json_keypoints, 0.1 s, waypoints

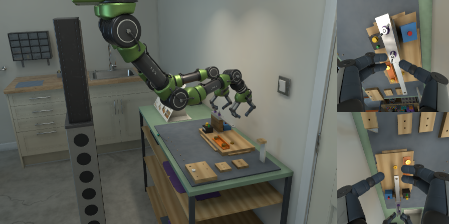R 700 -63 224, 0 0 -100, -100 0 0, 32, tips 0 -25 129, 12 24 130, -12 24 130. L 695 197 184, -7 2 -100, 93 -36 -7, 22, tips 0 20 130, 12 -19 130, -12 -19 131. Base. Camera -46 -1343 778, 24 91 -34, 96 -27 -3
{"right": {"points": [699.9, -63.3, 344.5, 725.8, -63.3, 224.4, 673.7, -63.4, 224.5], "thumb": [0.0, -25.2, 129.4], "index": [11.5, 24.1, 130.4], "middle": [-11.5, 24.0, 130.3]}, "left": {"points": [703.3, 194.5, 303.2, 714.9, 189.9, 182.0, 675.6, 205.1, 185.0], "thumb": [0.0, 20.4, 129.6], "index": [11.5, -18.6, 130.5], "middle": [-11.5, -19.2, 131.1]}, "base": [0.0, 0.0, 0.000]}

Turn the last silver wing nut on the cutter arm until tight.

{"right": {"points": [699.2, -63.9, 344.6, 725.1, -63.4, 224.7, 673.7, -63.2, 224.6], "thumb": [0.0, -25.2, 129.3], "index": [11.5, 24.3, 130.5], "middle": [-11.5, 24.3, 130.4]}, "left": {"points": [701.8, 194.7, 297.2, 714.2, 190.1, 176.0, 674.5, 205.5, 178.9], "thumb": [0.0, 21.0, 129.0], "middle": [-11.5, -19.5, 131.2]}, "base": [0.0, -0.2, -0.001]}
